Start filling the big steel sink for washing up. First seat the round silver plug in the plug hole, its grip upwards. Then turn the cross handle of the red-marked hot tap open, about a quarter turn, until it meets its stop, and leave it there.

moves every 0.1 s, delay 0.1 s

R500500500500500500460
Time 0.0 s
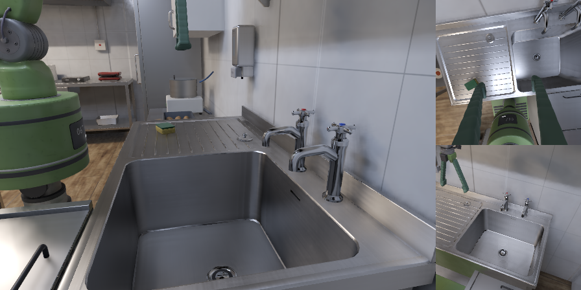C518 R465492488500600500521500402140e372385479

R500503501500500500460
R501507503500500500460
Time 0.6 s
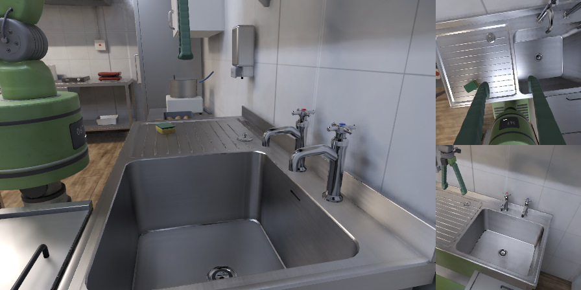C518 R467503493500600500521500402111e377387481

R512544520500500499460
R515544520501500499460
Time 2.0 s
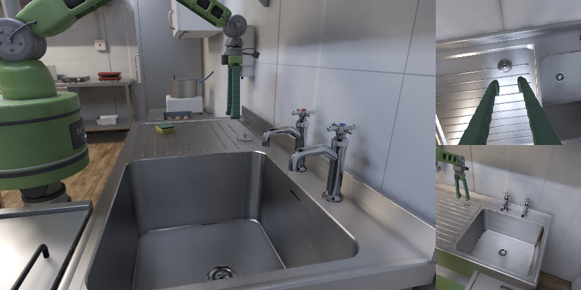C518 R512556523499600499521500402059e427436500

R527511509
R518506506
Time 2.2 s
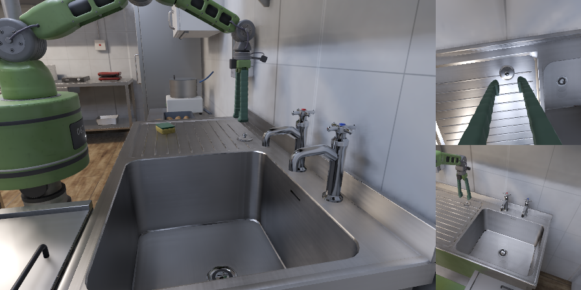C518 R517559524499600500521500402059e429442501

R510502503
R503501501
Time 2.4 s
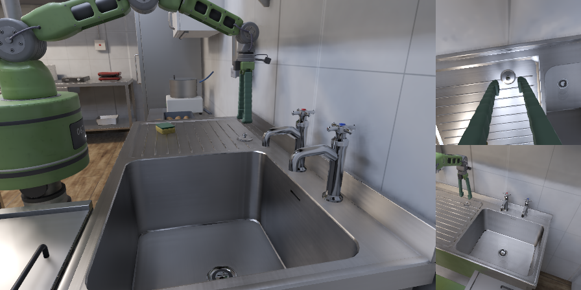C518 R520560526499600500521500402059e432447502

hold
hold
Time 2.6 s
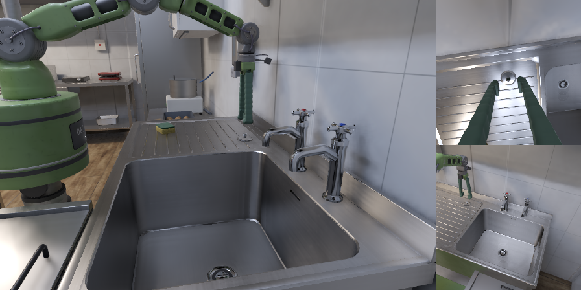C518 R521560526500600500521500402059e432448502

R500500500500500500500
hold
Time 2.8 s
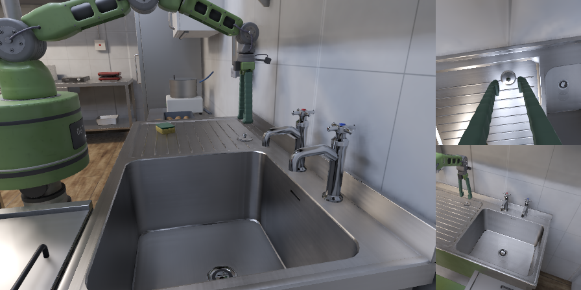C518 R521560526500600500521500402059e432448502

R500500500
hold
R500500500500500500490
R500503500
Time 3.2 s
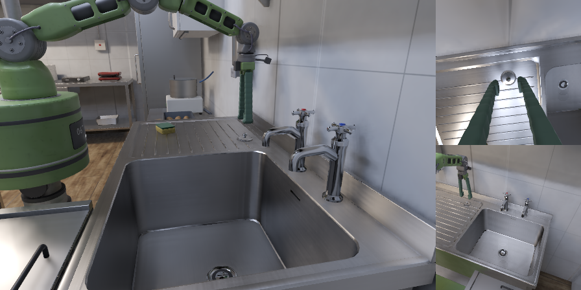C518 R521560526500600500521500402059e432448502

R500507500
R500515500
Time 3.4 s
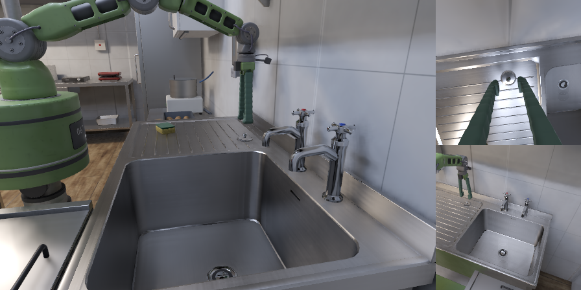C518 R521560526500600500521500402059e432448502

R500524500
R500527500
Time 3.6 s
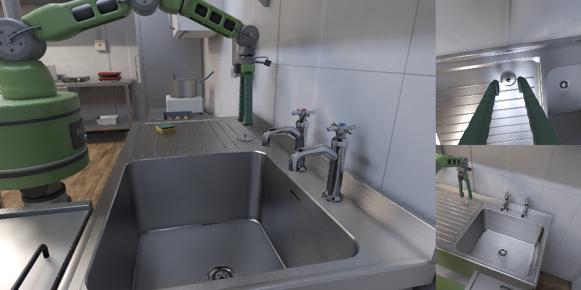C518 R521563526500600500521500402056e432450502

R500525500500500500460
R500519500500500500460
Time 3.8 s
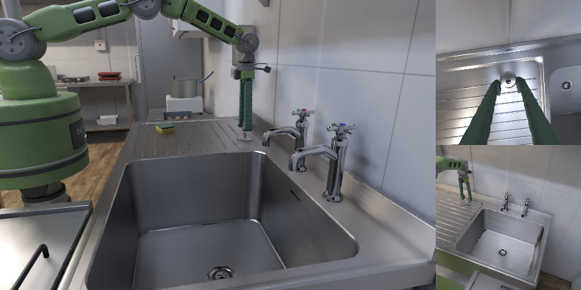C518 R521569526500600500521500402049e433453502

R500514500500500500460
R500508500500500499464
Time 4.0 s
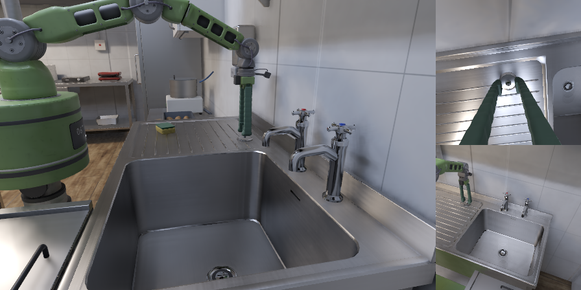C518 R521575526499600500521500402032e434457503

R500503500
hold
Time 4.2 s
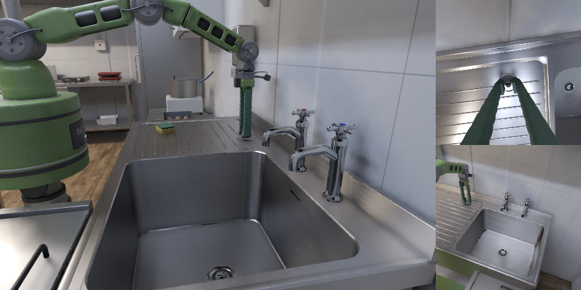C518 R521576526500600500521500402021e434457503

hold
hold
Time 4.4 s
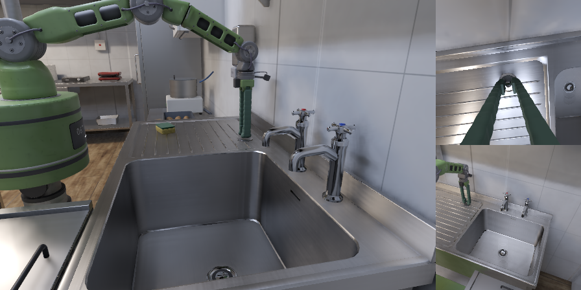C518 R521576526500600500521500402019e434456503

R500494499
R499487497
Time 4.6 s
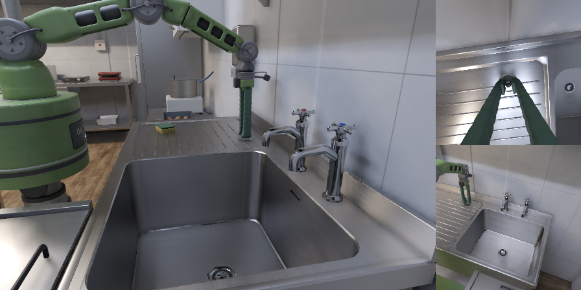C518 R521576526500600500521500402019e434456502

R497477491
R495470484
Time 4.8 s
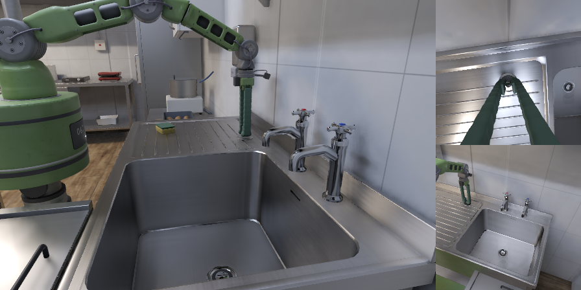C518 R520573525500600500521500402019e434454502

R492471470
R488478458
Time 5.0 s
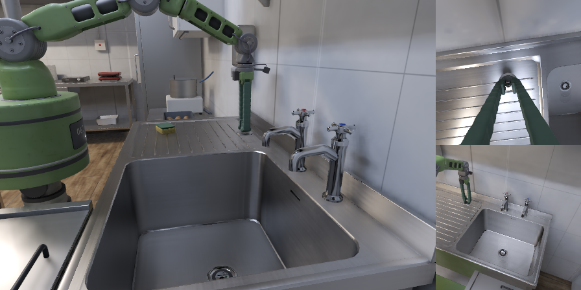C518 R519565520501600500521500402018e431444498

R486488451
R485496449
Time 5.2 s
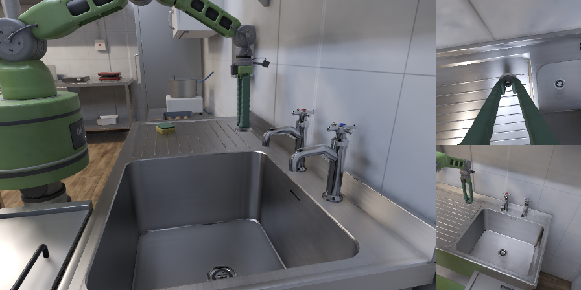C518 R517562513501600500521500402018e430440495

R485500449
R486500448
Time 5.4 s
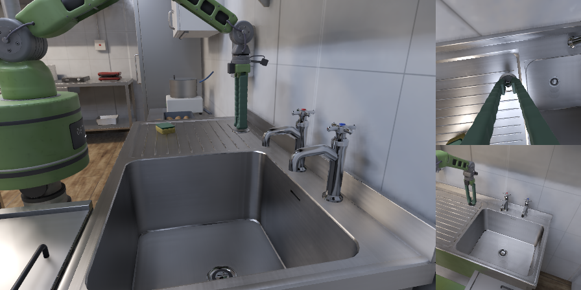C518 R514561501501600501521500402018e428434489

R486500448
R485500448
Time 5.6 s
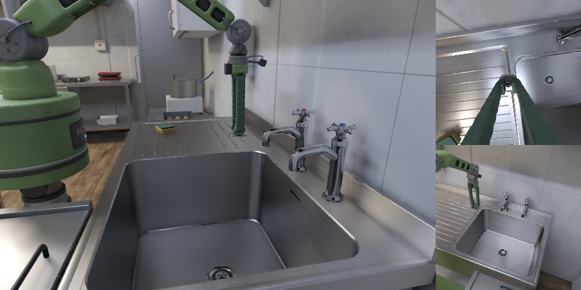C518 R511561490501600501521500402018e427430483

R485501448
R486502448
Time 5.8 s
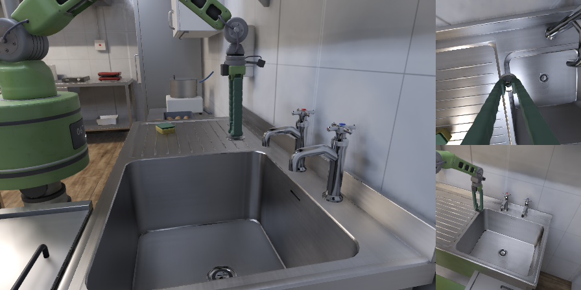C518 R507561475501600501521500402018e424426474

R486507449
R487513450
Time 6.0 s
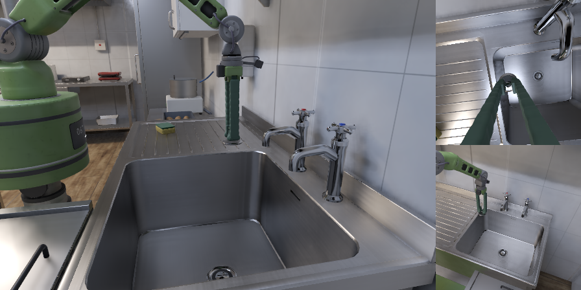C518 R504562463501600501521501402018e423426468

R488520453
R490528457
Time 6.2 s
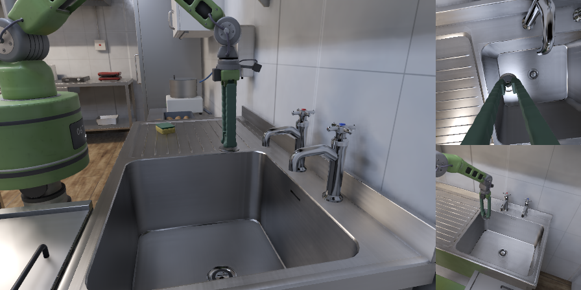C518 R502564455500600501521501402018e423426465

R492536462
R494541467
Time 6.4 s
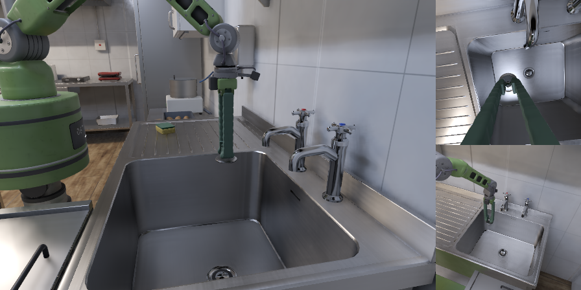C518 R499572443500600501521501402018e425432457

R496545474
R498548479
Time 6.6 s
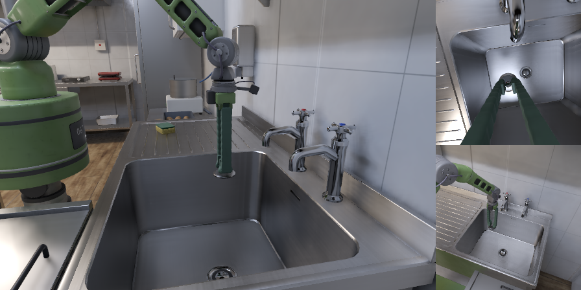C518 R498579438500600501521501402018e427435455

R499550481
R499550482
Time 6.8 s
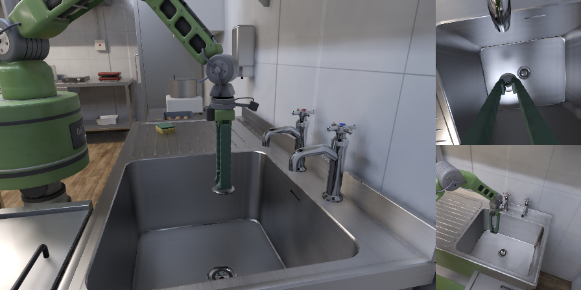C518 R498590433499600500521501402018e430442451

R499544484
R499536486
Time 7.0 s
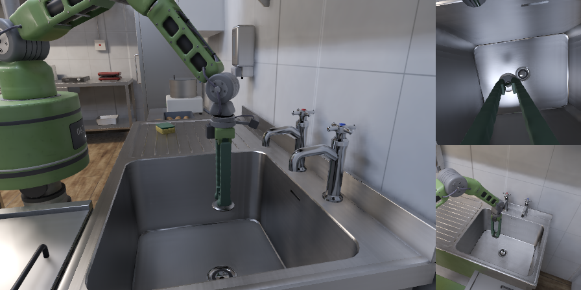C518 R497604428499600500521501402018e433455447

R499525491
R499516495
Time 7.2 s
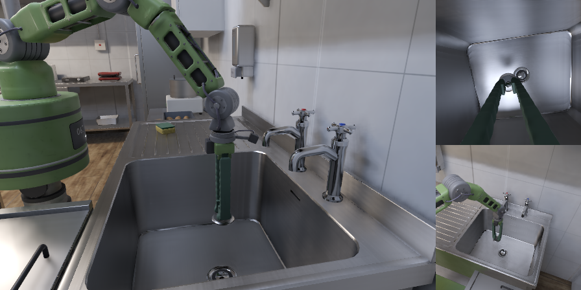C518 R497610426500600500521500402018e433458446

R500507498
hold
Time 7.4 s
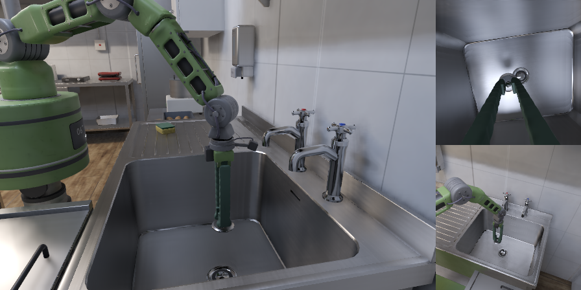C518 R497614424500600500521500402018e434461445

R500499500
hold
hold
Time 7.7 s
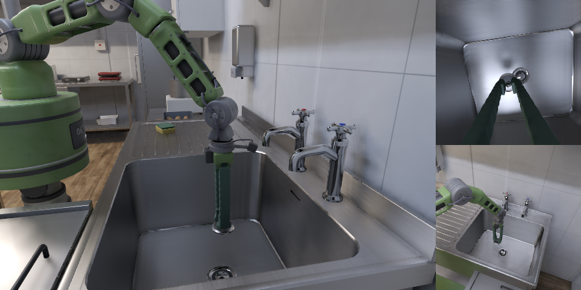C518 R497614424500600500521500402018e434461445

R500504496
R500510491
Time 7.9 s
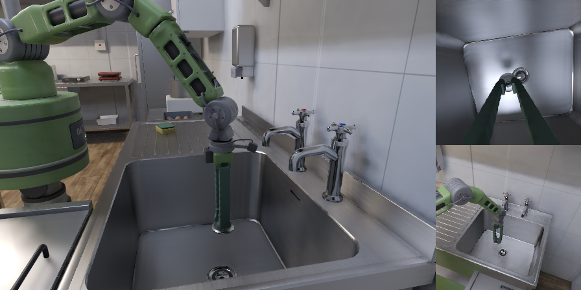C518 R497615424500600500521500402018e434462444

R499520484
R498528477
